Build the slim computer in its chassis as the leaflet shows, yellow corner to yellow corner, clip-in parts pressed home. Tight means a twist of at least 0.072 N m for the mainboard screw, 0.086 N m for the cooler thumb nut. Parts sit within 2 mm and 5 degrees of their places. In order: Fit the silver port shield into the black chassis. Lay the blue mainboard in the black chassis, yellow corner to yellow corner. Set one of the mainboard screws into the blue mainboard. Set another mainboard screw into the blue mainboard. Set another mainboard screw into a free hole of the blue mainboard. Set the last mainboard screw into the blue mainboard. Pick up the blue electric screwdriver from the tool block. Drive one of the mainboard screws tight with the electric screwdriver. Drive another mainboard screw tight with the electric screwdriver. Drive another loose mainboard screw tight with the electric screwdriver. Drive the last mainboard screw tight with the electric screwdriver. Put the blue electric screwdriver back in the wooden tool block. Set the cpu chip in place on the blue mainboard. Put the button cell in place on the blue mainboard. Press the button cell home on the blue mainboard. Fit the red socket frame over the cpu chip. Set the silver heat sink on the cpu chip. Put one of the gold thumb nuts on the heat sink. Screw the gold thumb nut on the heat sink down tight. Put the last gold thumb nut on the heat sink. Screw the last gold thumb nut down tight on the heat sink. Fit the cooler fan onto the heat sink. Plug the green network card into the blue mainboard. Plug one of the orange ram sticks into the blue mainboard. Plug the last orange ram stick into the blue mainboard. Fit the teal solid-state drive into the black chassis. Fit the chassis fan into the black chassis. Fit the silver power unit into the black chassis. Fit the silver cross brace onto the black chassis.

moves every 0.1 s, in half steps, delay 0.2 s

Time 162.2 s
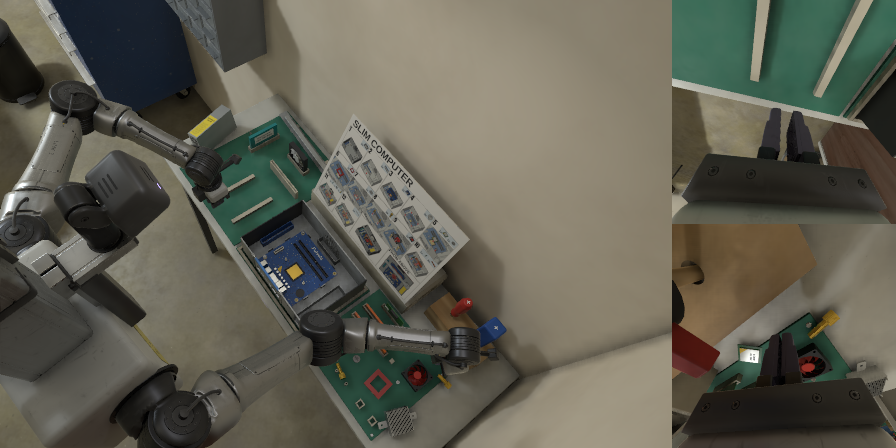C563 R591805304500600500516500401002e510765308 L434794410500600500566500425012e358727433

R503500436498508501500 B500500524
R503500436498510501500 B500500523
R503500439500510500500 B500500522
R503500442500508500500 B500500521
R502500445500508500500 B500500520
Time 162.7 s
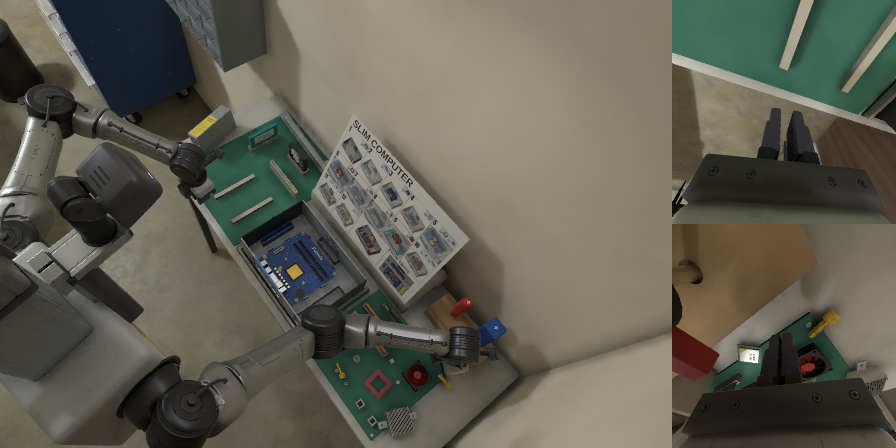C563 R591805304500600500515500401002e510767312 L422794413500600500573500432012e346727429

R502500451500508500500 B500500519
R503500458500506500500 B500500516
R502500466500504500500 B500500513
R500500473500504500500 B500500510
R501498480 B500500507
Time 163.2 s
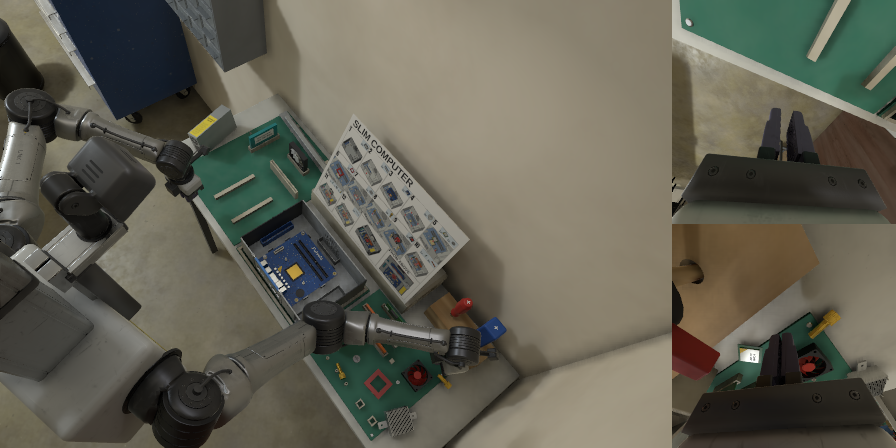C563 R591805304500600500516500401002e511769316 L415794414500600500577500436012e337727425

R502500490500502500500 B500500504
hold
R500500500
hold
hold
hold
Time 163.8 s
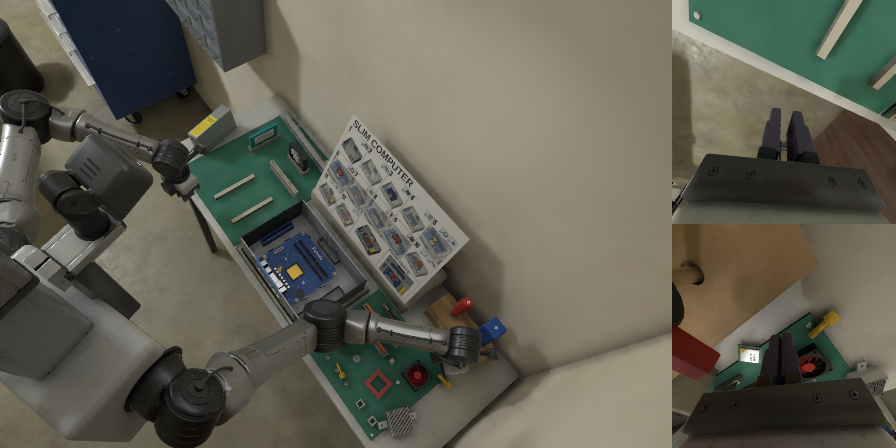C563 R591805304500600500516500401002e511770317 L412794415500600500579500438012e334727424

R501472502508510501500e504472520 L502474499495498497505
R498440504518520500500e511440543 L503444495488494492500
R489408509531532499500e514406562 L518418484478488487500
R472398514540540503500e508384570 L538412467471486485500
R441414517546546507500e490372577 L561432445468486485500
R409442521547546512500e472374577 L577460427468486485500
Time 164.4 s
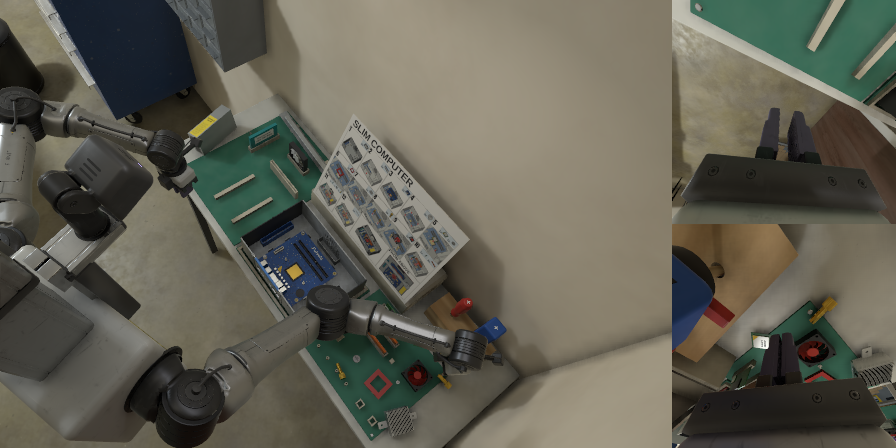C563 R590794305501599513502513401002e513759324 L413784413505600492581491442017e331724423

R386472525544542514500e460376569 L585484418470486487500
R378490524541538517500e468368549 L589494417471486488500
R378496524538534520500 L591498416472488490500
R379496523538532523500e494354505 L592500414472488490500
R378498521539530524500e508360488 L589500417472488490500
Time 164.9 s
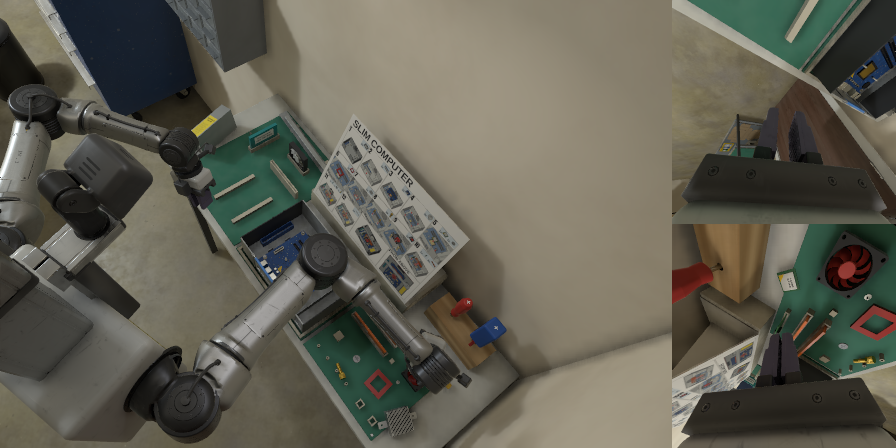C563 R567781310505587550464548420002e507726342 L433774395519592467585467458017e344724426

R379492526541528526500e507400483 L591498418471490491500
R378496521538526528500e515440474 L588498418471490491500
R384496522538524528500e526450466 L586496420471490491500
R405496516531518523500e535460459 L591496418471490491500
R433496511523512517500e534478463 L591496418471490491500
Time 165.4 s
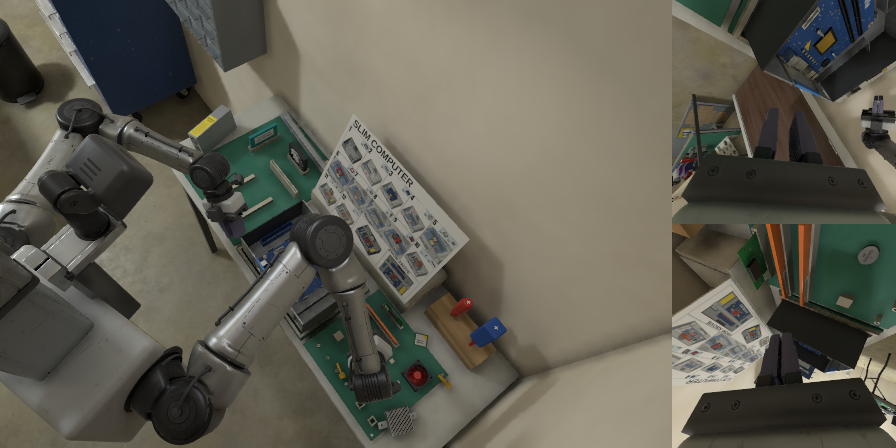C563 R539779316506568573437560450002e507699340 L454774376529581449585454475017e365734425

R464496505514506509500e521490479 L589496420471490491500
R487500501504502505500e508500493 L586496420469490492500
Re502500499 L586498420471492494500
L589498420471492494500
L589496420471494494500e575548440
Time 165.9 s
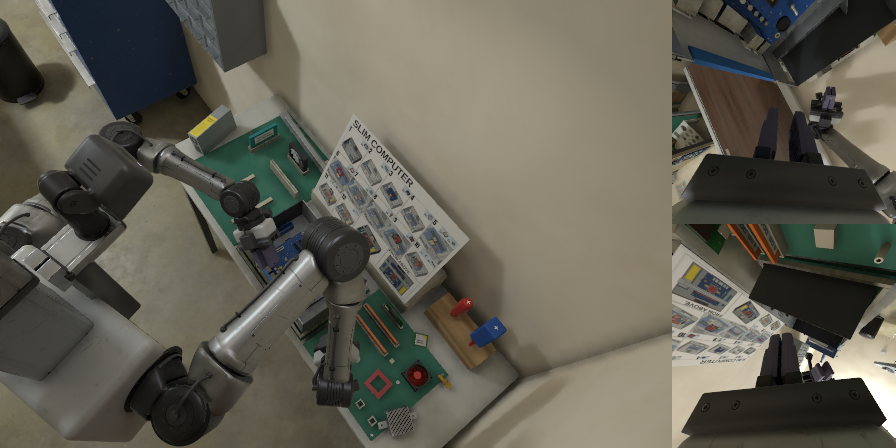C563 R520778319507552585423557472002e512693334 L480772352541560431582443499017e386745417

L588496421469494495500e573546434
L586496422471494494500e570548426
L583496425471494494500e565550419
L568498438478496496500e552538428
L550500457483496496500e538528446
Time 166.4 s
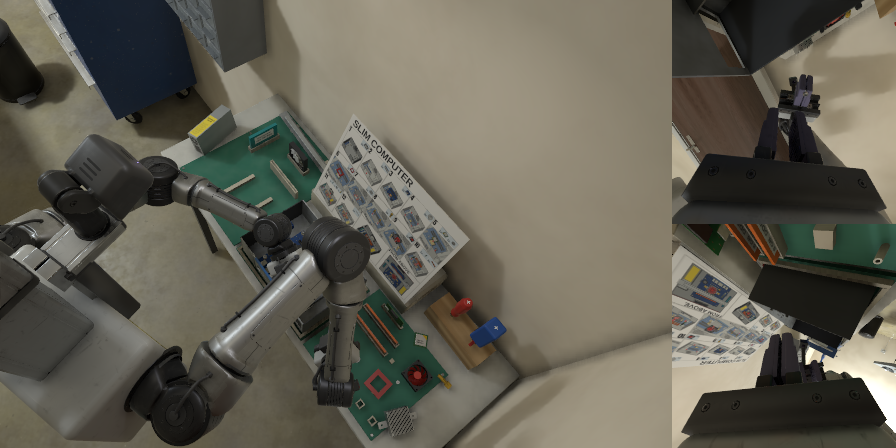C563 R521779319507552585423557472002e513693334 L503771331547538420579442519017e406758400

R498500501 L525500481490498498500
L508500493
hold
hold
hold
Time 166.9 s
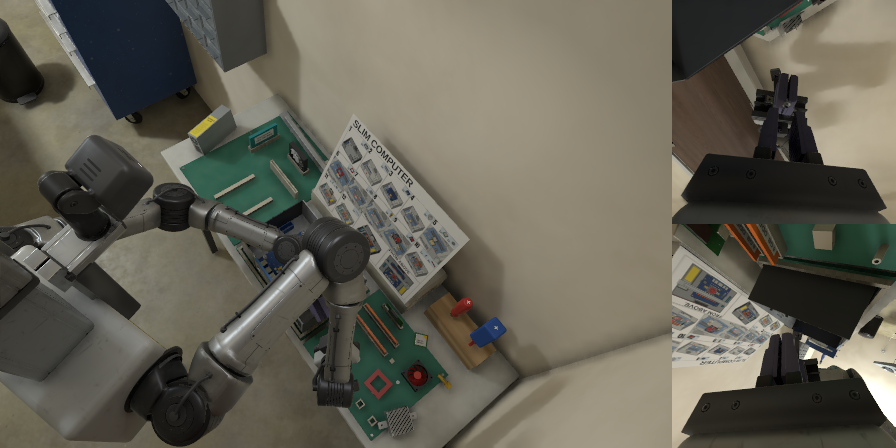C563 R520779319507552585423557471002e512693334 L514770321550525417577443529017e414764389

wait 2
L505502493501500502500
L508502485
L510504484503498500500
L509506489
L506504498500500500500
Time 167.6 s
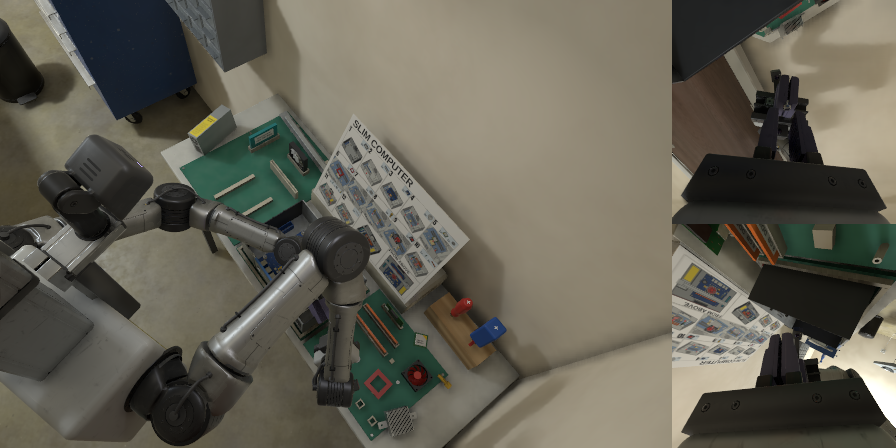C563 R520779319506552585423557471002e512693334 L514771320549526417578444528017e415763388

hold
hold
hold
L500500500500500500495
hold
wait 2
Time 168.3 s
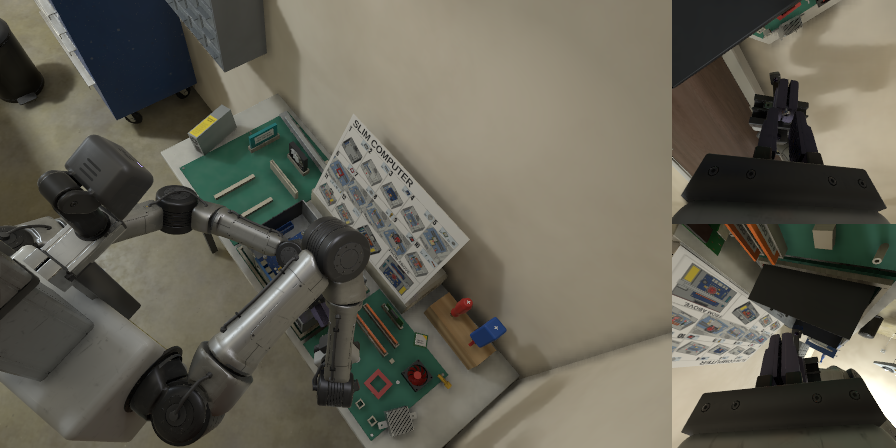C563 R520779319507552585423557471002e512693334 L516771319550527418577443528017e417764386

L499500498500500500497
hold
L500500500500500500497
hold
hold
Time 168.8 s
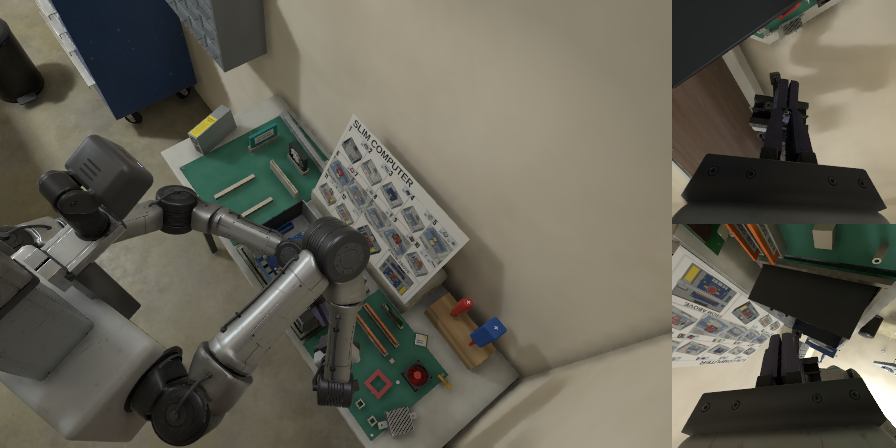C563 R520778319506552585423557471002e513693334 L516771319550527418577443529009e416764387

hold
hold
hold
R500500500500500500513
hold
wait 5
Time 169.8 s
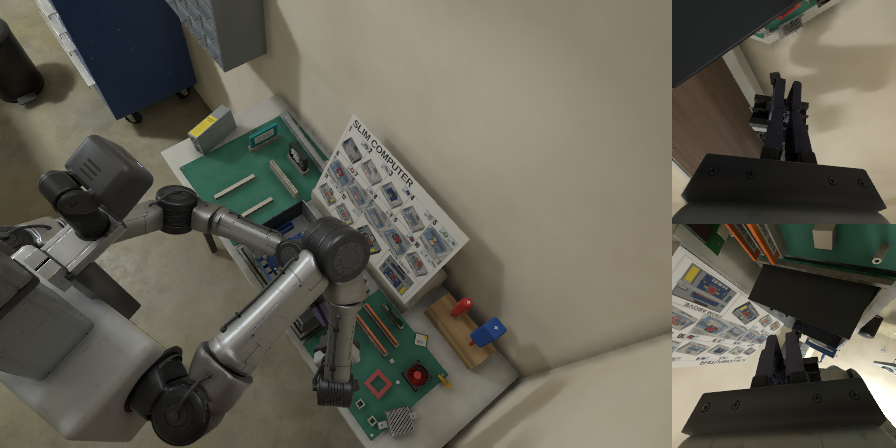C563 R520779319506552585423557471013e512693334 L516772319550527418577443529008e416764386

hold
R505502490 L495496504
R515506474e527508476 L489492512
R526498459e545490451 L485488516
R536480450e547466435 L486486515
R545460442e541444425 L491490511
R548450440e529440427 L495496507
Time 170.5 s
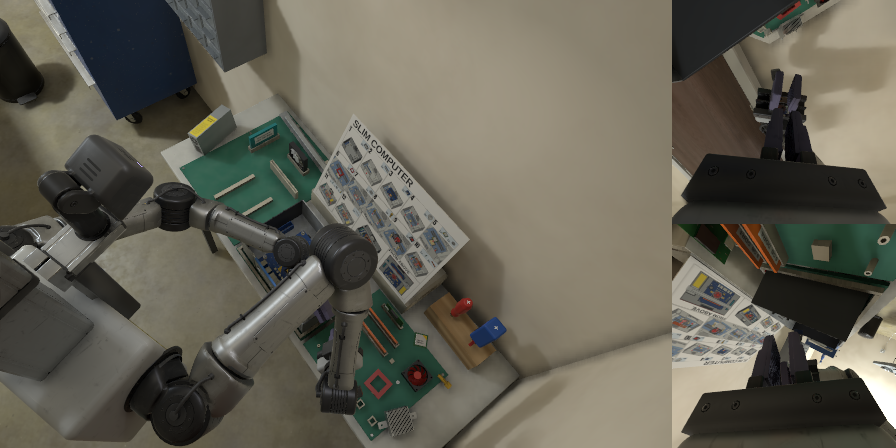C563 R523779314506552585423556471015e517693329 L514770321550527418577443529008e415763389

R548446440e523432419
R548446440e515440432
R542452448
R532464461e502472466
R519478479e502476469
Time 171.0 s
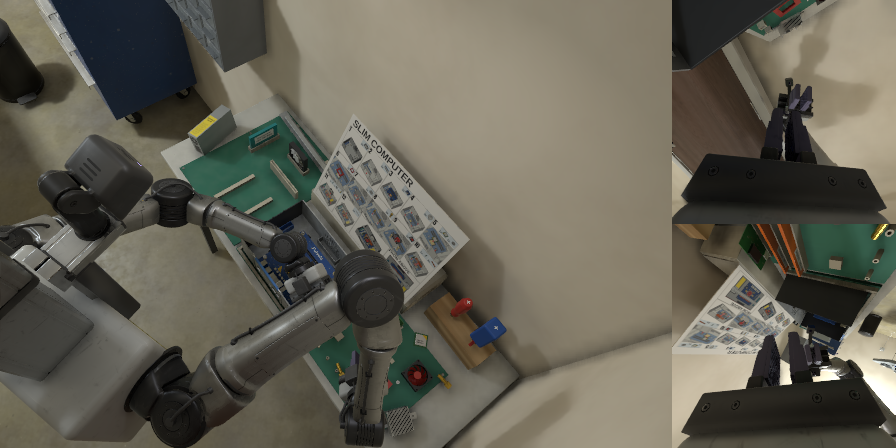C563 R535766299506552585423557471015e525678309 L512769322550527418577443529008e413762391

R508490491
hold
hold
hold
hold
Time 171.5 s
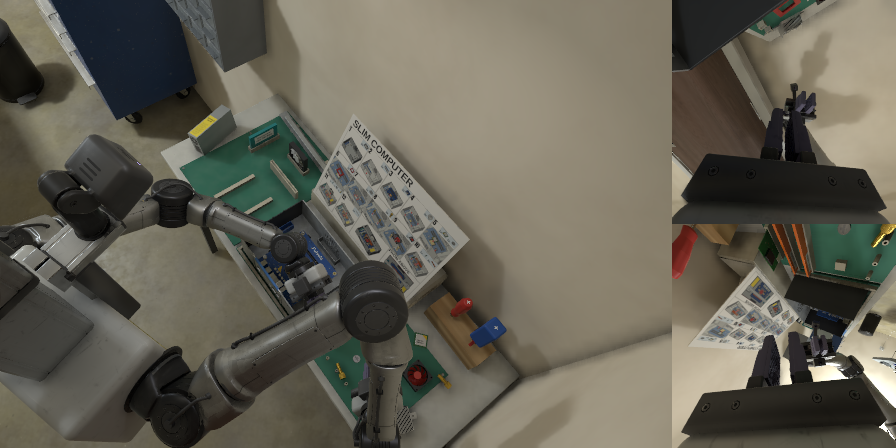C563 R540761293506552585423557471015e526673303 L512769322550527418577443529008e413762391

R501500502
R500500506 L498500504 B500500498
R499500511500498500500 L498500510500498500500 B500500495
R500500518500496500500 L496500514500496500500 B500500492
R500500524500494500500 L496500520500494500500 B500500488
R499500530500494500500 L493500525500494500500 B500500485
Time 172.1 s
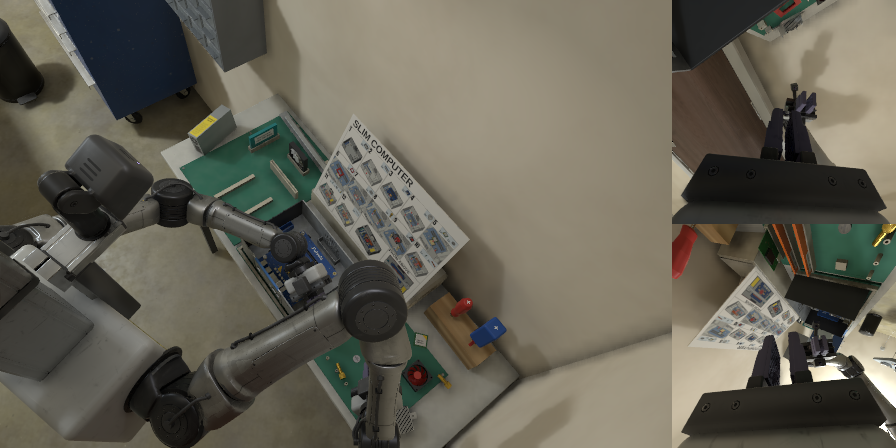C563 R540761293507552585423557471015e525673304 L512769322550527417577443528008e414763391

R499500535500494500500 L491500529500492500500 B500500482
R499500538500492500500 L491500532500492500500 B500500480
R499500541500492500500 L490500535500492500500 B500500479
R500500545500492500500 L490500535500492500500e478492527 B500500478
R498500547500490500500 L489500536500490500500 B500500477
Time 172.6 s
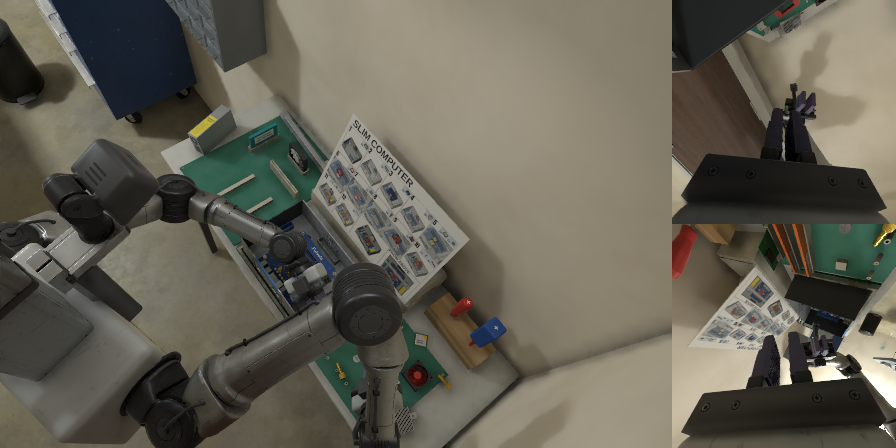C563 R540761293506552585423557471015e523672302 L512769323550527418577443529008e415763394

R498500547500490500500 L489500536500490500500 B500500477
R498498544500492500500 L490500535500492500500 B500500478
R500498540500492500500 L491500532500492500500 B500500479
R500500537500492500500 L492500531500492500500 B500500481
R499500533500494500500 L492500528500494500500 B500500483
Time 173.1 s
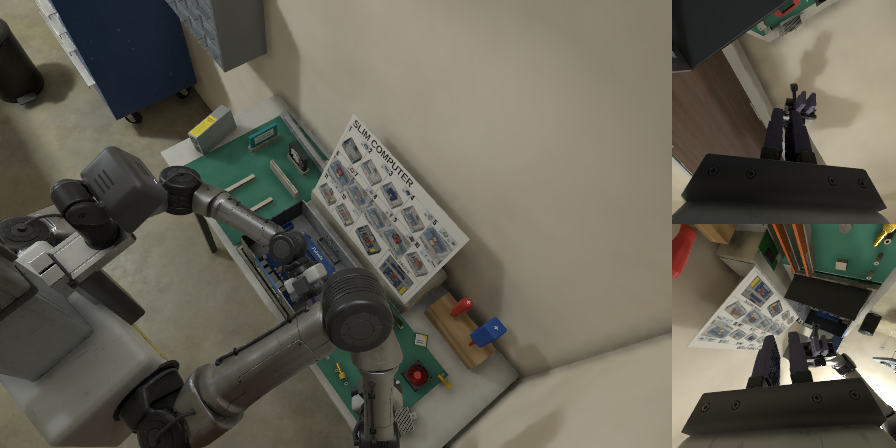C563 R540761294506552585423557471015e518671299 L512769322550527418577443529008e417761400

R498500528500494500500 L494500524500496500500 B500500486
R499500520 L496500517500496500500 B500500489
R501500513500498500500 L498500510 B500500493
R501500507 L497500505500498500500 B500500496
R500500503
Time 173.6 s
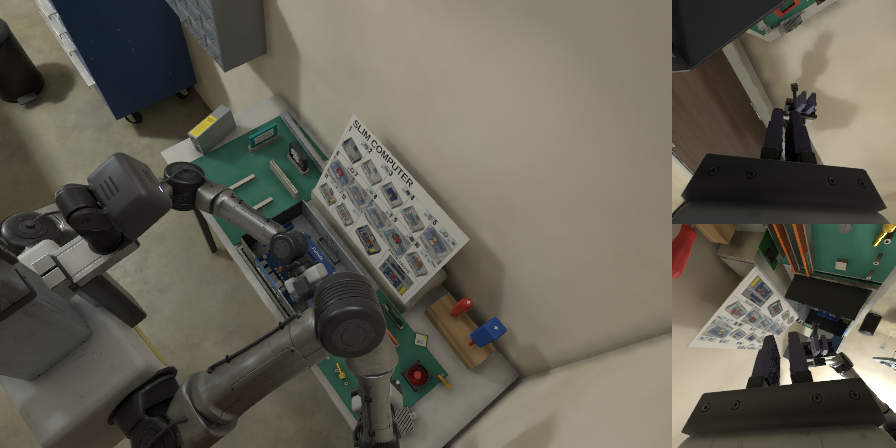C563 R540761293506552585423557471015e516671297 L512769322550527417577443528008e419761403

hold
hold
L498500501503502500500
L491502508515508505500
L483506517529514509500
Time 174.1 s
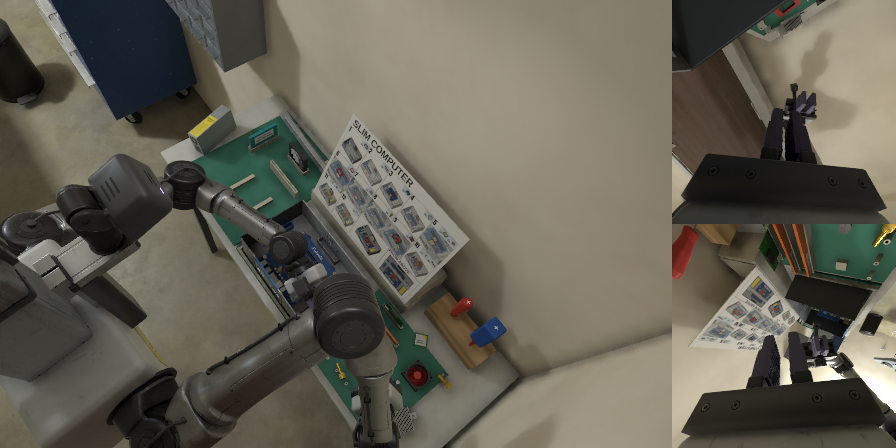C563 R540761293507552585422557472015e516671297 L512769322550527418577443528008e419761403

L475508527543524516500
L468510533551534522500
L462508536554542525500e535410507
L461510537552546526500e540414494
L459512538546550529500e542428482
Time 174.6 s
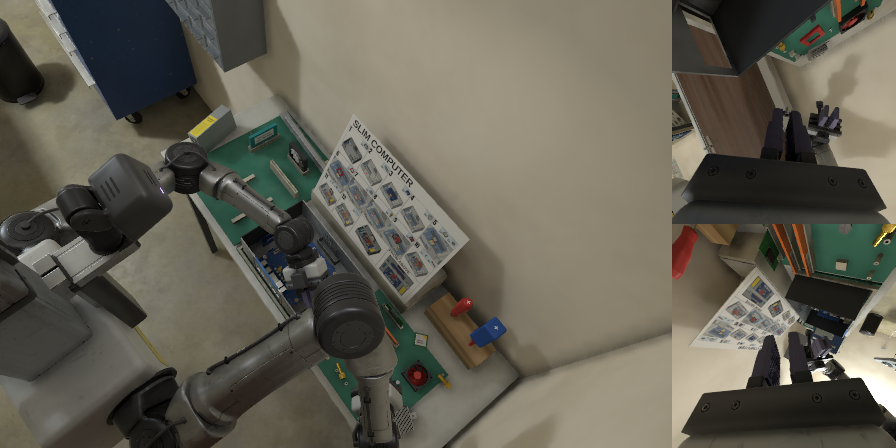C563 R540761293507552585422557472015e516671297 L507770327532554422586448499008e423747407

L459516538542552533500
L459528538536554535500
L461544537531554536500
L470572526522540528500
L483596514510524518500e521536463
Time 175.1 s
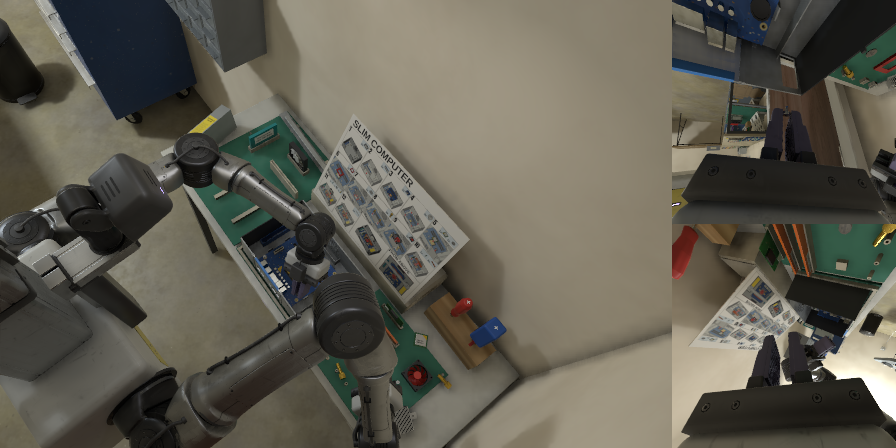C563 R540761293507552585422557472015e516671297 L497775337483583447582482446008e434731402

L490604506505512509500
L496592501
L500574500
L500554500
L500528500
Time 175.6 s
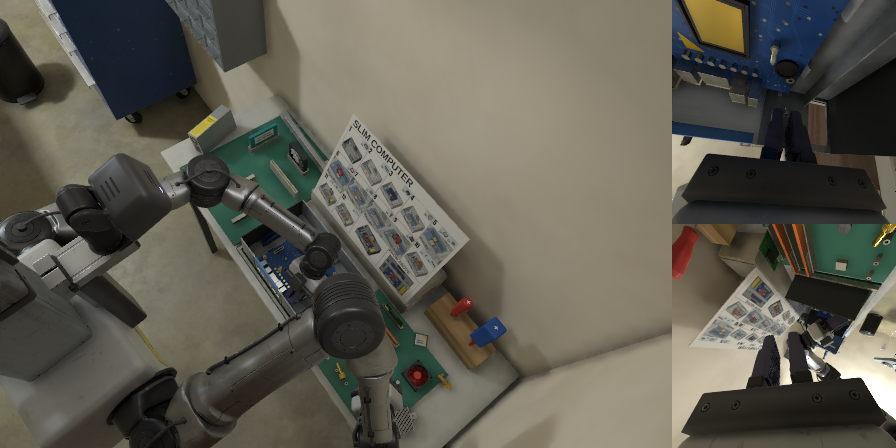C563 R540761293507552585422557472015e516671297 L492799341461584462570500429008e439739394

L500510500
hold
hold
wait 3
L500502497498498501500
L499504496
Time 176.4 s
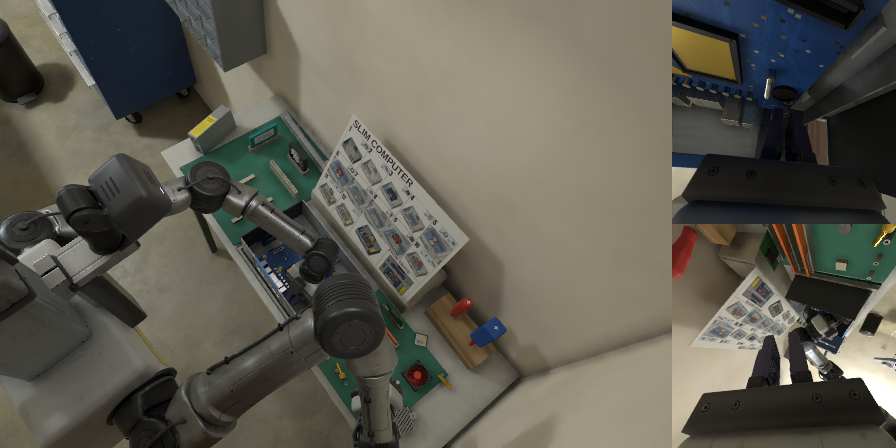C563 R540761293507552585422557472015e516671297 L492804341461584462570500429008e438744392

L499504496
L499504498
L500508500
L500512500
L500510500
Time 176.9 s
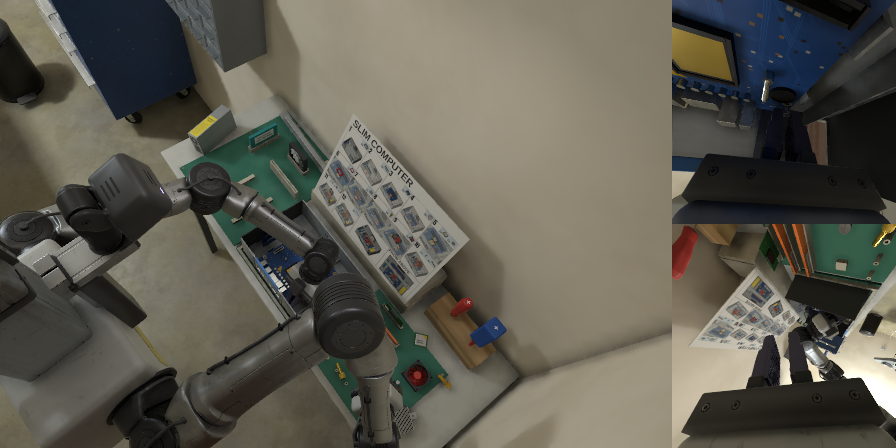C563 R540761293507552585422557472015e516671297 L492805341461584461571500429008e438745392

hold
hold
hold
L500508500
L500506500
L501504502
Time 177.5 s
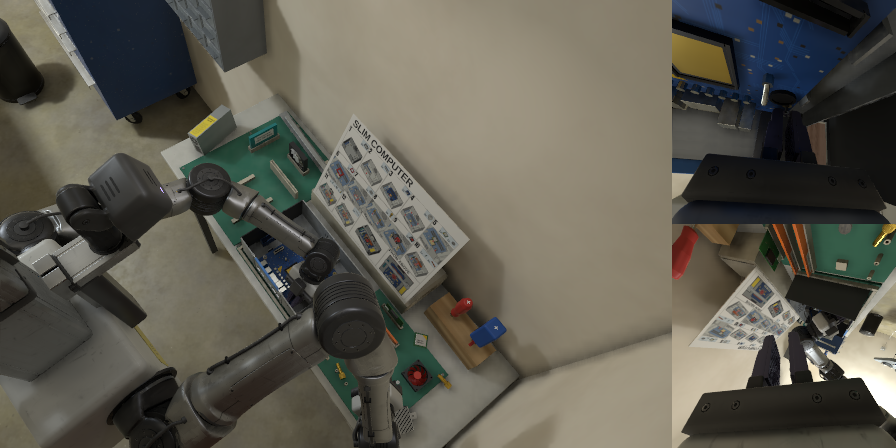C563 R540761293507552585422557472015e516671297 L492805341461583461571500429008e438745391

hold
L503504500
L502504499e504492499
L500500494e503492500
hold
L500498494
hold
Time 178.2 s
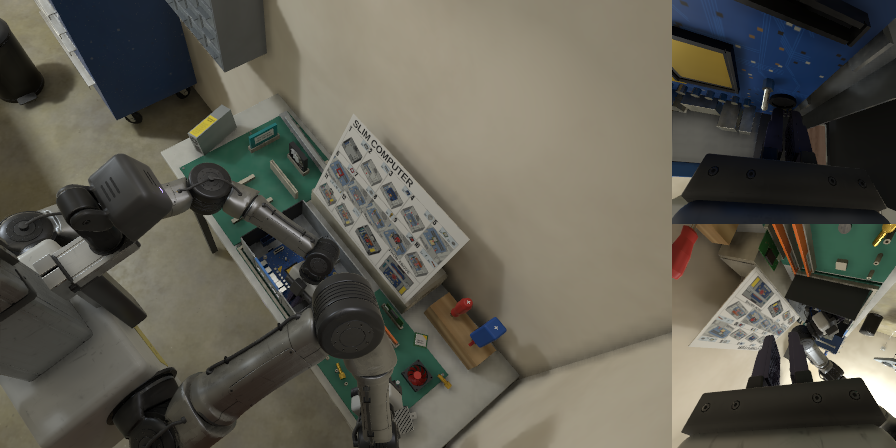C563 R540761293507552585422557472015e515671297 L492806341461584462571501429008e439744391

hold
L500502494
L498504494
hold
L496502493
L496502495
L495502497
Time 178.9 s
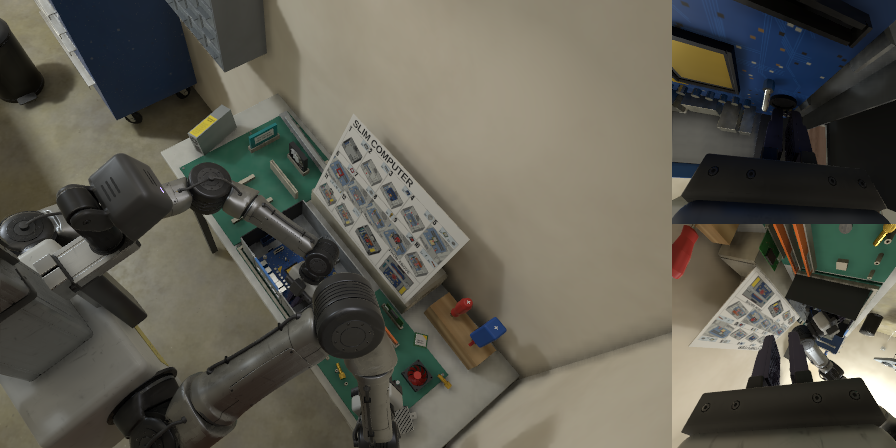C563 R540761293507552585422557472015e515671297 L492806341461584462571501429008e439744391

L496502498
hold
L497502500
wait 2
L499504498
L500504500
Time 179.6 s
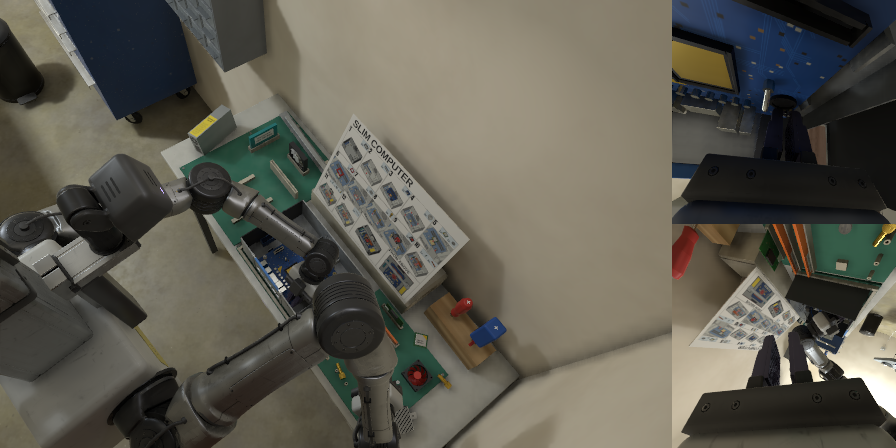C563 R540761293507552585422557472015e515671297 L492806341461584461571500429008e438745392

hold
hold
hold
L500500500
hold
hold
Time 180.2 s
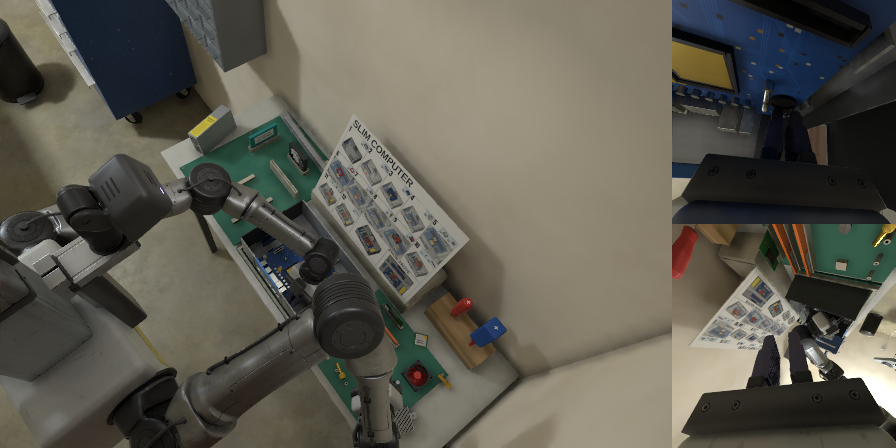C563 R540761293507552585422557472015e516671297 L492806341461584461571500429008e439745391

hold
L500500500500500500504
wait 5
L500494500
L500478500
L501462502
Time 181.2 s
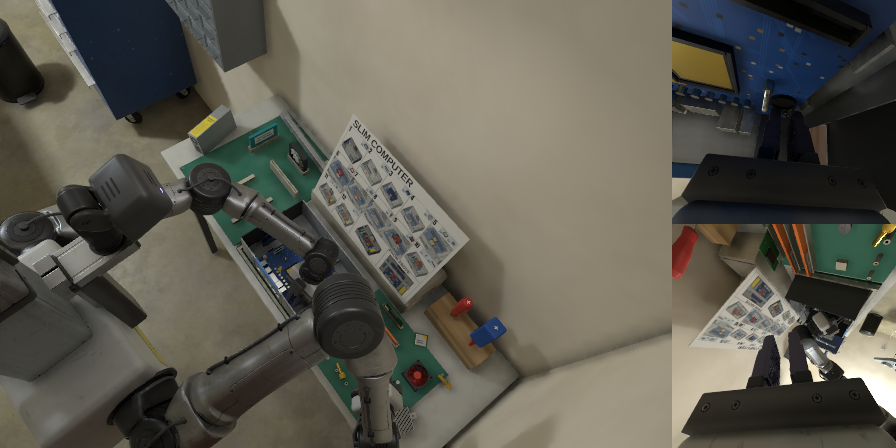C563 R540761293507552585422557472015e515671297 L492806341461584461571500429012e438745391

L501450502
L502442499
L500440497e501464513
L500444500e502462511
L498452501
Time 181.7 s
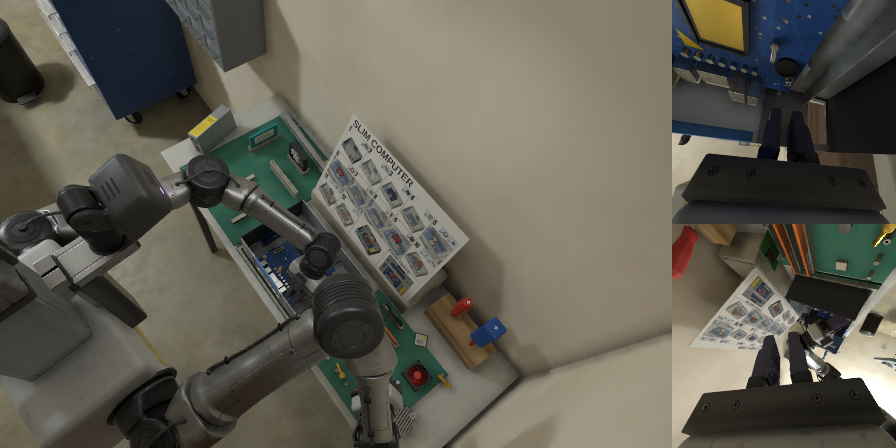C563 R540761293507552585422557472015e516671297 L492795341461584461571500429012e438740394

L498464501
L500480500
hold
hold
hold
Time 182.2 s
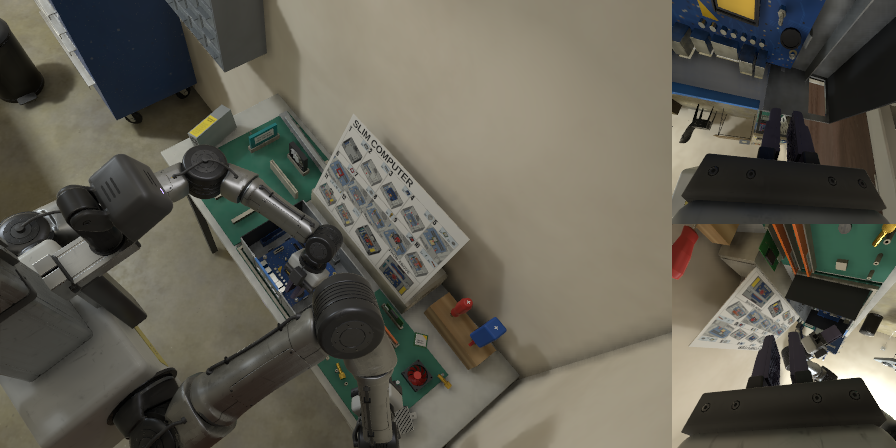C563 R540761293507552585422557472015e515671297 L492785341461584461571500429012e438733396

B500500503
B500500516
B500500534
B500500550
B500500557
B500500554
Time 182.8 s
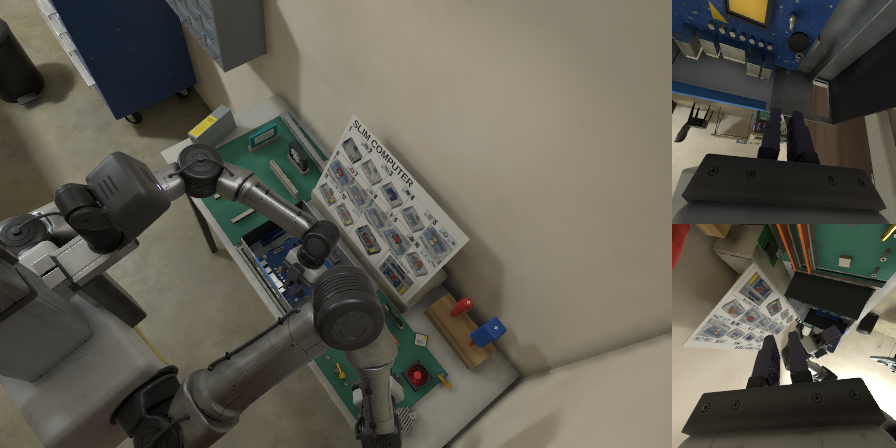C563 R540761299503552585424557468015e515671302 L490785345463584460574500432012e434733398

B500500543
B500500524
hold
hold
hold
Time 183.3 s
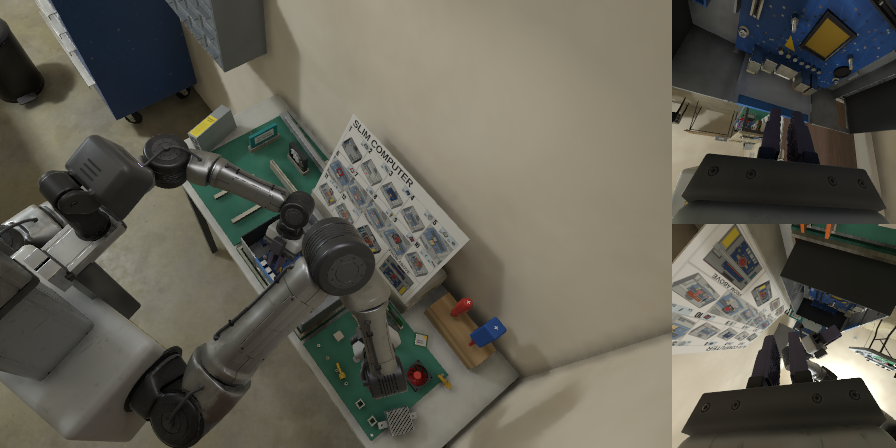C563 R536761323489552585430556456015e512671321 L479785360470584454584500446012e415733402

hold
hold
hold
R503502497499500498500
R512518487489496494500
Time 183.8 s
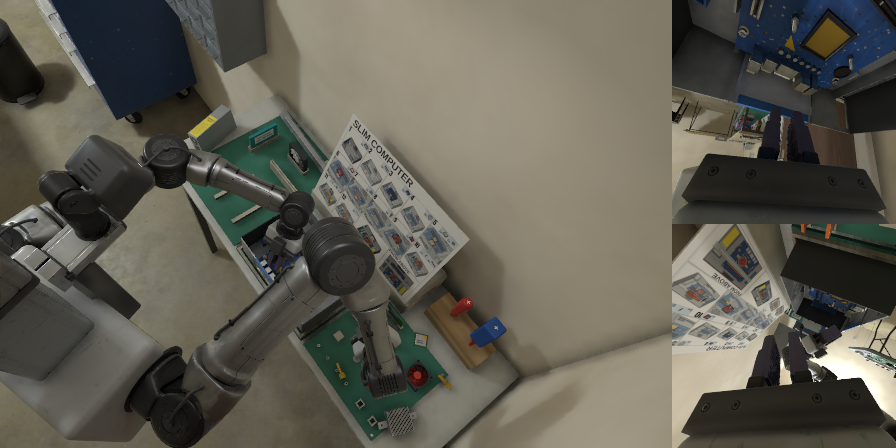C563 R537761323489552585430557456015e512671321 L480785360470584454584500445012e416733402

R523536475475492487500
R535558459463486479500
R546572447452482473500
R552578438447478472500
R554580437444476475500
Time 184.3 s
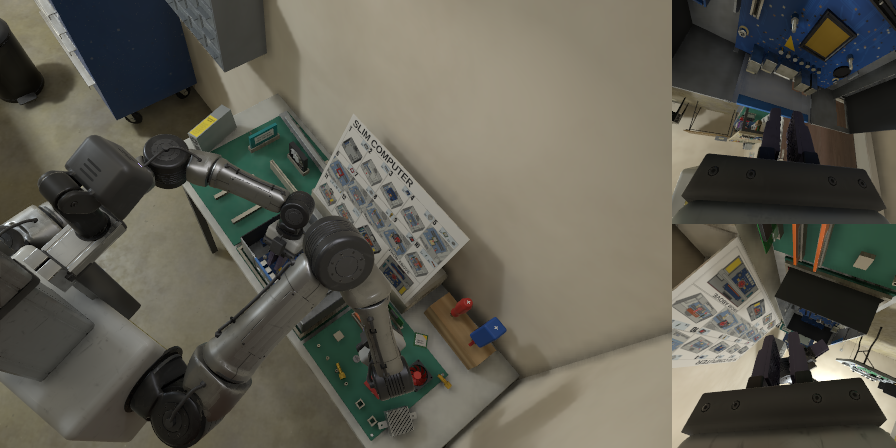C563 R541768318490565575438555444015e512676325 L480785360470584454584500446012e416733402

R554580434443474478500
R554578434445472479500
R553576436445472482500
R551572440446474486500
R540556452457478490500
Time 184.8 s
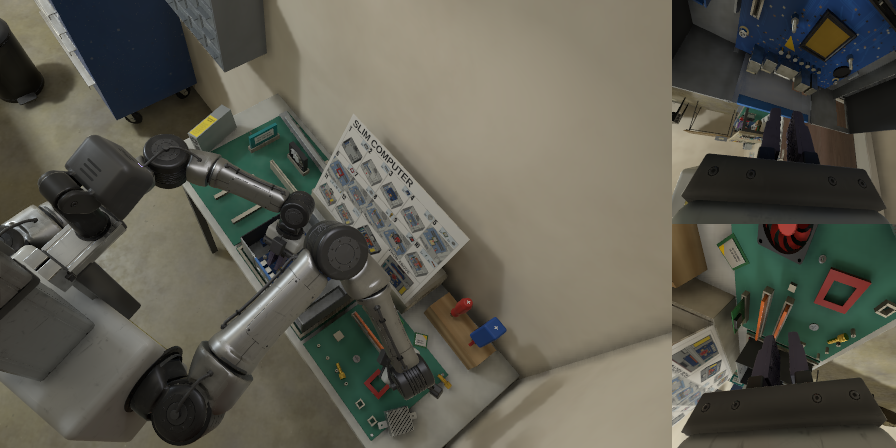C563 R555788301495594534465530411015e513698335 L480785360470584454584500446012e416733402

R529540467469484492500
R515520481483492496500
hold
hold
R500500500500500500500
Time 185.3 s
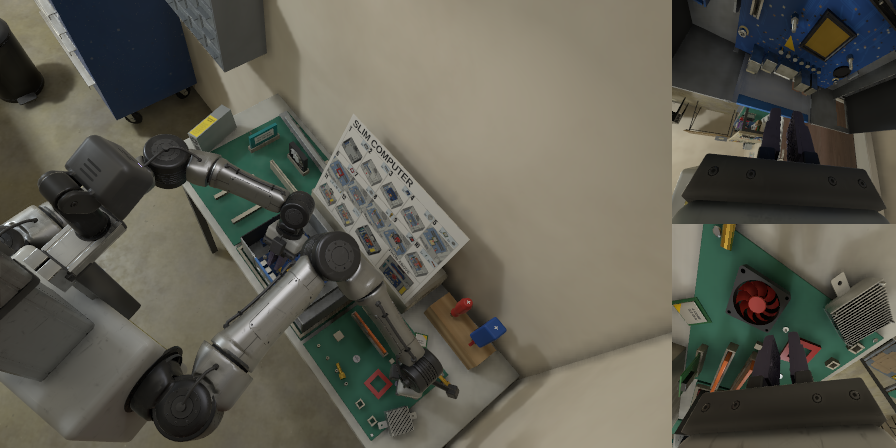C563 R564801290500600500482500402015e511717339 L480785360470584454584500445012e416733402

hold
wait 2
R498500501500488500500
R496500501500476500500
R494500502500470500500
R496500501500474500500e497494503
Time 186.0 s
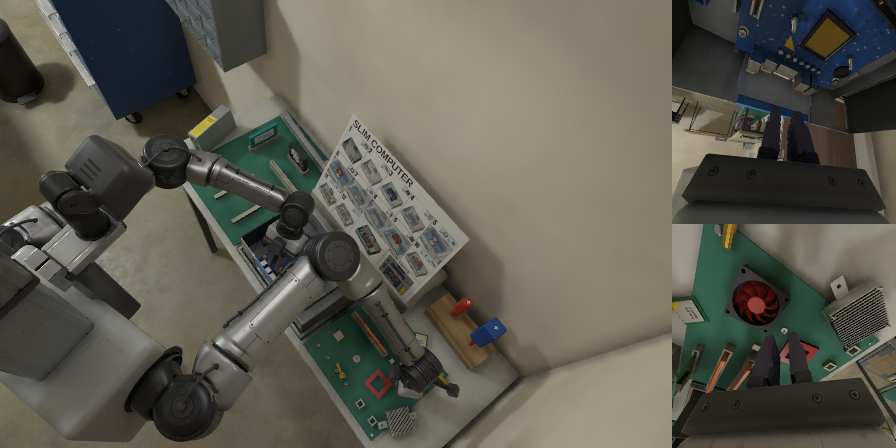C563 R564801290500600500488500401015e511717339 L480785360470584454584500446012e416733402

R498500501500484500500
R500500500
hold
hold
hold
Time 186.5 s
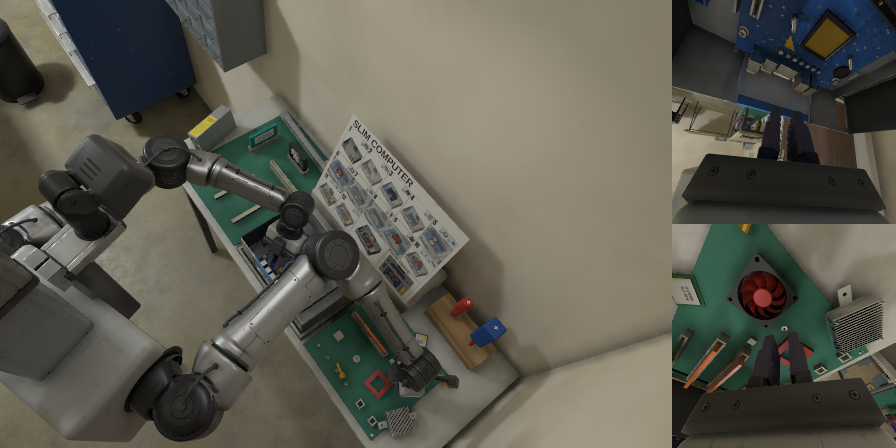C563 R563801290500600500503500400015e511716339 L480785360470584454584500446012e416733402

R500500500
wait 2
R500500500500512500500
R500500500500524500500
R502500499500530500500
R502500499500526500500
R500500500500516500500
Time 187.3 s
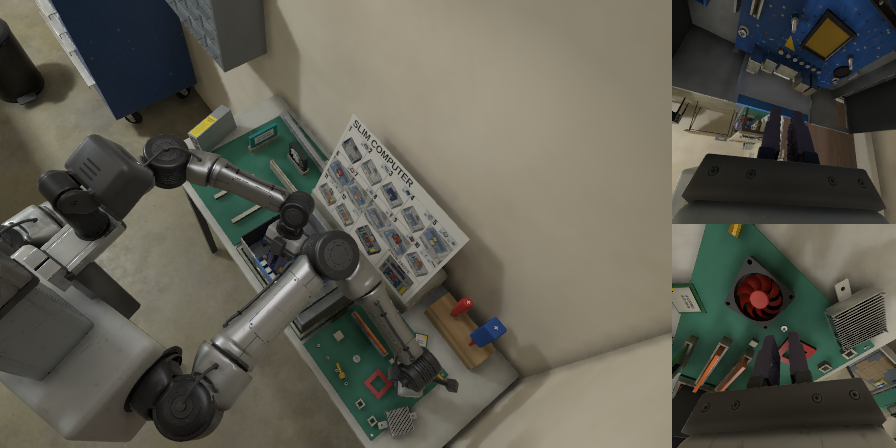C563 R563802290500600500492500400015e511716339 L480785360470584454584500446012e416733402

hold
hold
hold
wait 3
R500500500500512500500
R502500499500524500500
